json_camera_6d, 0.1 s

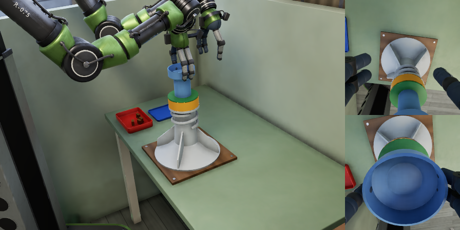R 29 -149 1158, 9 88 47, 38 41 -83, 83, tips 0 -48 145, 12 51 147, -12 52 146. L 138 -225 1227, 8 88 47, 50 37 -78, 80, tips 0 49 146, 12 -47 147, -12 -48 147. Base. Camera 759, -8 -88 -47
{"right": {"position": [0.029, -0.149, 1.158], "rotation": [0.921, -0.253, 0.297, 0.380, 0.408, -0.830], "gripper": 0.083, "thumb": [0.000, -0.048, 0.145], "index": [0.012, 0.051, 0.147], "middle": [-0.012, 0.052, 0.146]}, "left": {"position": [0.138, -0.225, 1.227], "rotation": [0.865, -0.297, 0.405, 0.496, 0.375, -0.783], "gripper": 0.080, "thumb": [0.000, 0.049, 0.146], "index": [0.012, -0.047, 0.147], "middle": [-0.012, -0.048, 0.147]}, "base": [0.000, 0.000, 0.000]}

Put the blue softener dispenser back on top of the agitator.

{"right": {"position": [0.029, -0.134, 1.164], "rotation": [0.921, -0.245, 0.302, 0.380, 0.410, -0.829], "gripper": 0.068, "thumb": [0.000, -0.011, 0.137], "index": [0.012, 0.020, 0.144], "middle": [-0.012, 0.020, 0.143]}, "left": {"position": [0.140, -0.224, 1.227], "rotation": [0.865, -0.297, 0.405, 0.496, 0.376, -0.783], "gripper": 0.080, "thumb": [0.000, 0.049, 0.146], "index": [0.012, -0.047, 0.146], "middle": [-0.012, -0.048, 0.147]}, "base": [0.000, 0.000, -0.001]}
